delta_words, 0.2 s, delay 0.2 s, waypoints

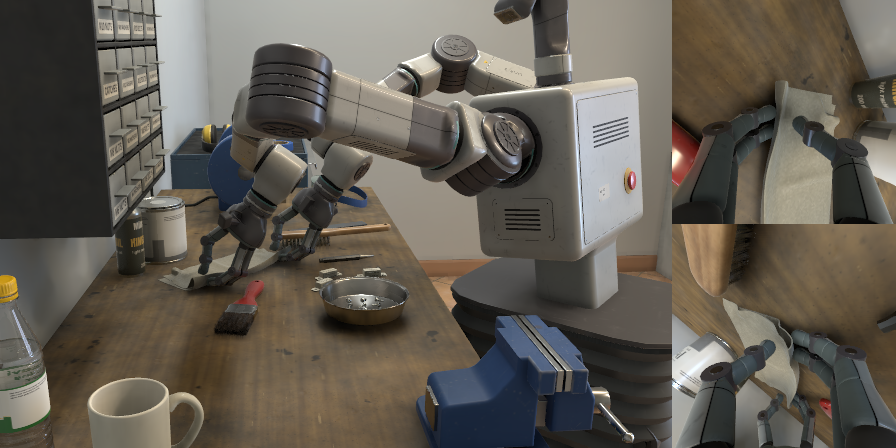R -110 428 1321, -59 81 0, 67 50 -55, 17, tips 0 -18 145, 12 15 145, -12 17 146. L -230 427 1175, -58 82 -6, -69 -45 57, 17, tips 0 18 145, 12 -17 146, -12 -16 146. Camera 453, 0 27 96, 100 -1 0

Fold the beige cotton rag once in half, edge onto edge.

R right 12 up 5 near 10 tipnear 4 tipright 5 open 12t500497500i500512502m500503500 L right 10 up 5 near 9 tipnear 5 tipright 6 open 9t500503500i500497500m500492501
